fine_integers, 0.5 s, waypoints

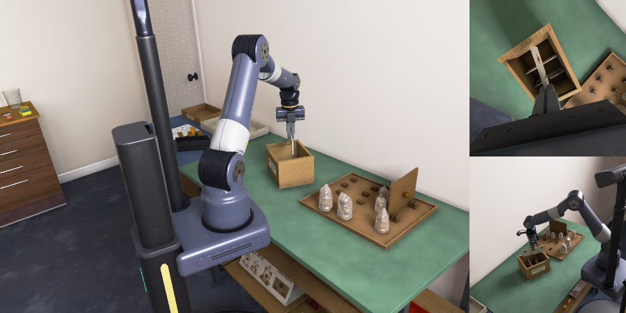R 478 304 195, 1 0 -100, 90 -45 1, 3. Base. Camera -238 -882 782, 33 84 -43, 91 -40 -9
47783,30413,19542,26662,16504,82,272,0,0,0

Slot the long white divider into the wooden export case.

47371,31808,18891,26698,16524,123,4,0,3,0
